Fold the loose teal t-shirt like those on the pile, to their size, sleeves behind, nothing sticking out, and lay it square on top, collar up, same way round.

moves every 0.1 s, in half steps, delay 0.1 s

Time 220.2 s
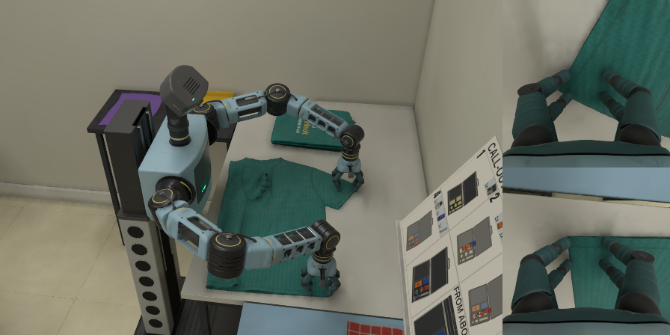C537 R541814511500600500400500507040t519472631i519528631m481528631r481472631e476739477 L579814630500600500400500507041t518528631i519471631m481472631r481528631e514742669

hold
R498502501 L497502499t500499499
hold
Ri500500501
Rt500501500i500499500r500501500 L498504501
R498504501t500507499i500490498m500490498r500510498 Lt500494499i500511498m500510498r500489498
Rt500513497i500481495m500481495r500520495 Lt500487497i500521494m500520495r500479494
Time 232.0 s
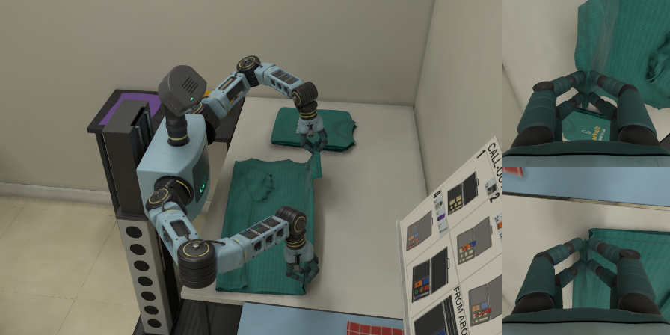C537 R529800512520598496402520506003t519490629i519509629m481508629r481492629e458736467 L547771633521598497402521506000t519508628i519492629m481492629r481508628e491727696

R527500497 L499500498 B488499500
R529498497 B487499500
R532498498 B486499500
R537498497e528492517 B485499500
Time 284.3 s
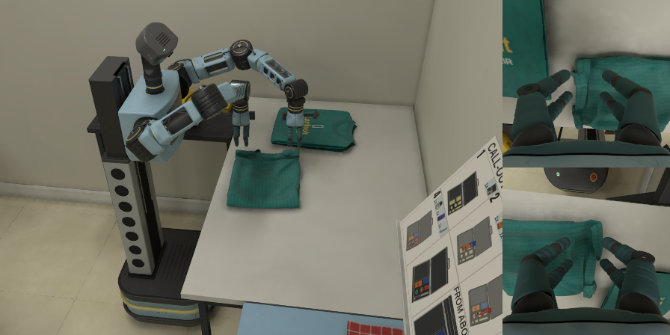C537 R481791679500600500505500600043t519470631i519529631m481529631r481471631e458709611 L532791675499600500494500400043t519530631i519470631m481471631r481530631e482728733

hold
hold
hold
B503497500
B512488499
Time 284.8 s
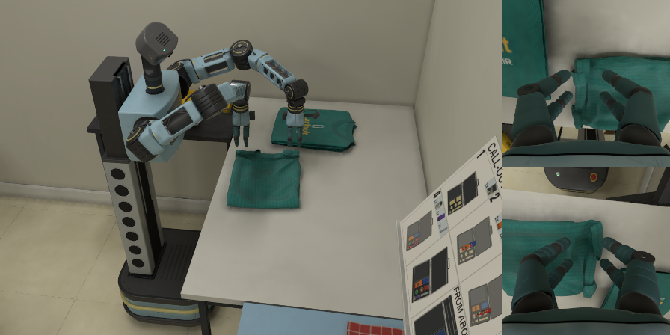C537 R481791679500600500505500600043t519470631i519529631m481529631r481471631e458709611 L532791675499600500494500400043t519530631i519470631m481471631r481530631e482728733

L499500498 B523476499
B532467498
B535465498
B531469498
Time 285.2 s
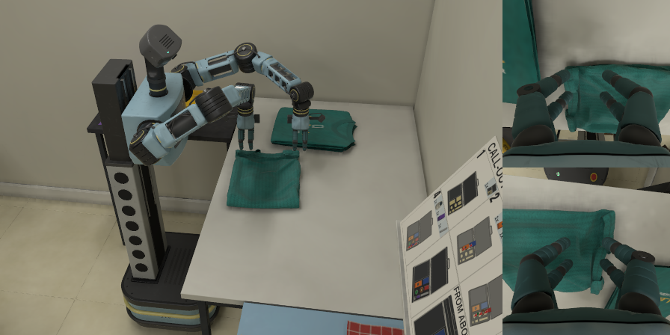C537 R487791670500600500506500600043t519470631i519529631m481529631r481471631e465709601 L538791666499600499494499400043t519530631i519470631m481471631r481530631e489728723

B521479499
hold
hold
hold
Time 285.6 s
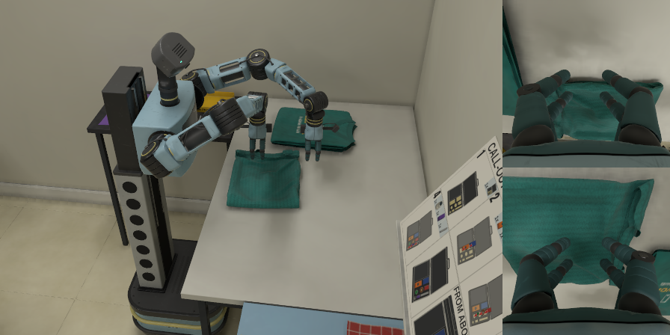C537 R496791657499600501506499600043t519470631i519529631m481529631r481471631e472709591 L547792653499600500494500400043t519530631i519470631m481471631r481530631e497727713

hold
hold
hold
hold
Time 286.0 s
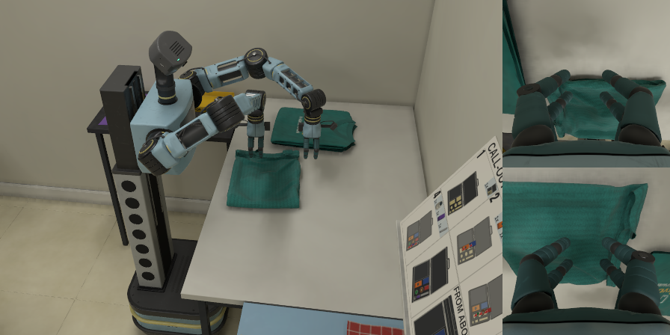C537 R495791659500600500506500600043t519470631i519529631m481529631r481471631e472709591 L546791655499600500494499400043t519530631i519470631m481471631r481530631e497728713

hold
hold
hold
hold
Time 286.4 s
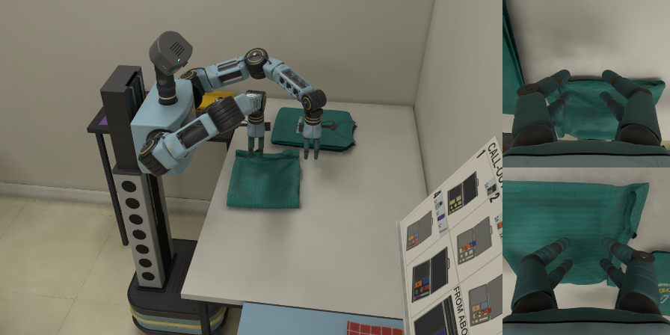C537 R495791659500600500506500600043t519470631i519529631m481529631r481471631e472709591 L546791655499600500494500400043t519530631i519470631m481471631r481530631e497728713

R495498489 L494498492
R489496481 L489496483
R484494465 L482494466
R480494451500498500500 L476492453
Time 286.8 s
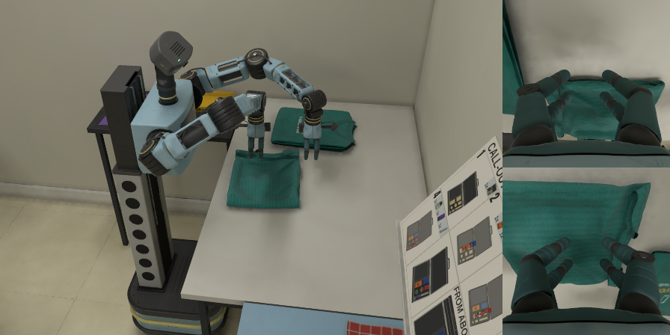C537 R495791659500600500506500600043t519470631i519529631m481529631r481471631e472708590 L546791655499600500494500400043t519530631i519470631m481471631r481530631e497728713

R475494440 L471494442500498500500
R472494432 L468494437
R468496430 L466496434
R467496428500498500500 L464496435500498500500
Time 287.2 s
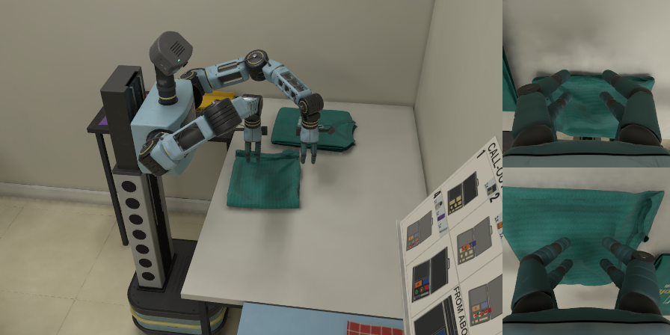C537 R491790650500600501505499600043t519470631i519529631m481529631r481471631e470706582 L542790646499600500495500400043t519530631i519470631m481471631r481530631e497727708

R467500428 L464498435
R468500430 L464500435
R466504431498498501500 L462504436499498498500
R466508434 L464510438
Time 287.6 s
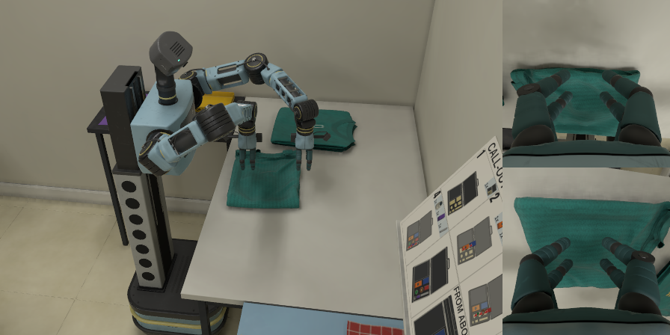C537 R487790640500600501504499600043t519470631i519529631m481529631r481471631e465704571 L538790637499600500495500400043t519530631i519470631m481471631r481530631e497727701

R464514435 L462516439499498498500
R464520435498498501500 L463520441500498500500
R466522438 L465522444
R466524446 L468522449500498500500
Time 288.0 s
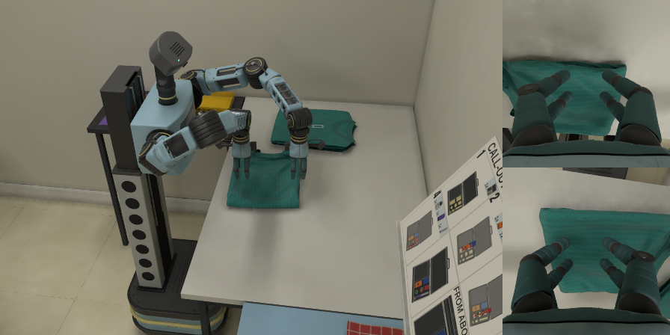C537 R481792627500600501503499600043t519470631i519529631m481529631r481471631e460703562 L531792626500600500496500400043t519530631i519470631m481471631r481530631e496728693

R471520457 L472520458
R479516468 L477516469
R488510482 L486510483
R493504493
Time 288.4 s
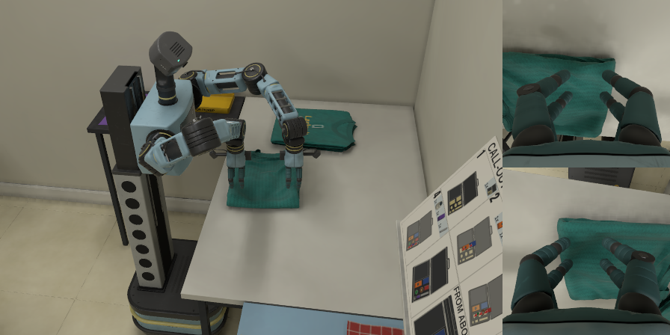C537 R477795620500600501503499600043t519470631i519529631m481529631r481471631e456704555 L527795619500600500497500400043t519530631i519470631m481471631r481530631e495730687

hold
hold
R498500501500498500500
hold
hold
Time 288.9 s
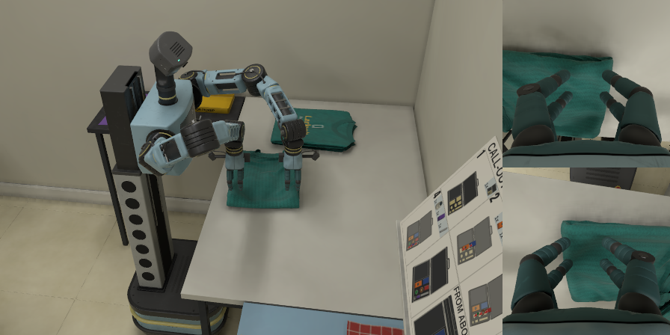C537 R476796618500600500503500600043t519470631i519529631m481529631r481471631e456705554 L526796617500600500497500400043t519530631i519470631m481471631r481530631e495731686

L498498504
hold
hold
L499498503
